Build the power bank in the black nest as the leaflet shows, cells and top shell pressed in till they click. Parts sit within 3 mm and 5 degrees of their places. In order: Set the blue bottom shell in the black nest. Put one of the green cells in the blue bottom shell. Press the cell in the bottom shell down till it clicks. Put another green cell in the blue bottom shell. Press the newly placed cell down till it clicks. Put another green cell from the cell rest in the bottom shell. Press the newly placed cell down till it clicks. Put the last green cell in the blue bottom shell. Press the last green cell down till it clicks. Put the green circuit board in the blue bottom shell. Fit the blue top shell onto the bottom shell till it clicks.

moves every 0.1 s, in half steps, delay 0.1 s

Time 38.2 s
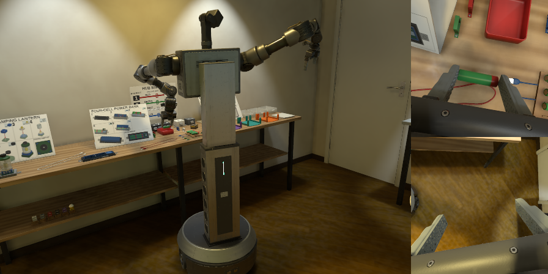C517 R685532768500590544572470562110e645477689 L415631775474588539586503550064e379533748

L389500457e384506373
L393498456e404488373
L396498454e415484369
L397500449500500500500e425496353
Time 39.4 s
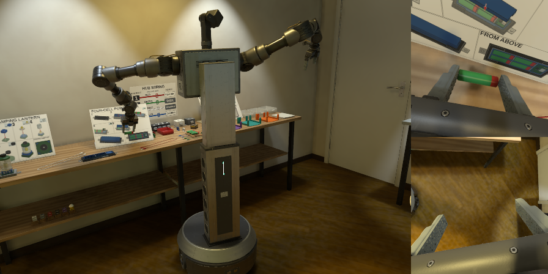C517 R685532768500590544572470562110e645477689 L352632740472588538586506551064e347526669

L418500417
L422500417
L423498412498500502500
L427498410
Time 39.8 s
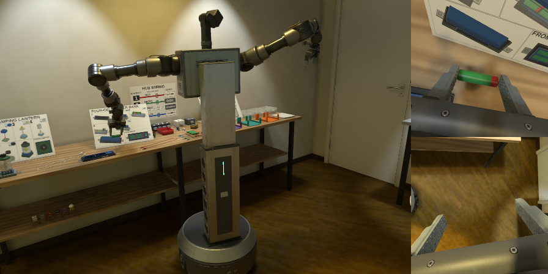C517 R684532768500590544572470562110e645477689 L335632722471588538585506552064e350523652

L426500408498498502500
L428502407
L431506409
L433512408
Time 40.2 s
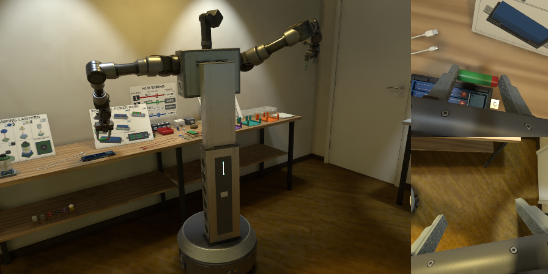C517 R685532768500590544572470562110e645477689 L320632703470588537585507553064e353519642

L433518412498498502500
L441526421
L455534441
L471540465
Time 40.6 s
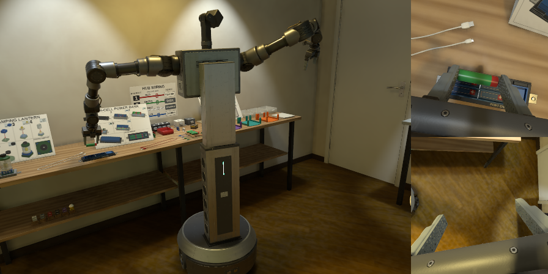C517 R685532768500590544572470562110e645477689 L307636685469588536584508553064e352520643

L487532484
L497516494
hold
R502500500 L502498498
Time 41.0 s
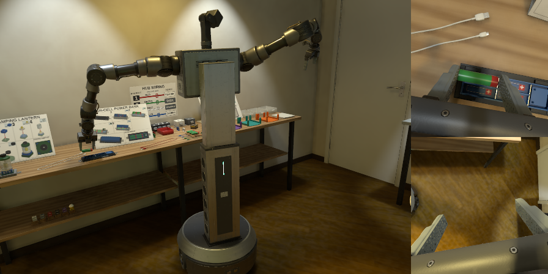C517 R684532768500590543572470562110e645477689 L304642682469588536584508553064e351523647

L500498500
R500500500 L504508501
L511526504
L511534502
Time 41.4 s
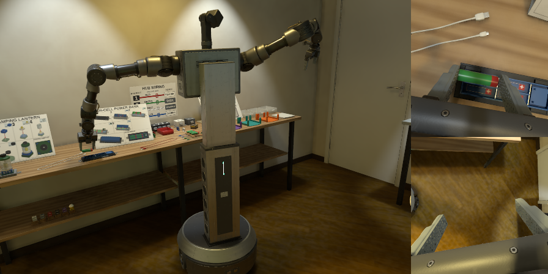C517 R685532768500590544572470562110e645477689 L305643682468588536584509553064e350525649

L508532501
L504522499
L504510501500500502500
L502504502
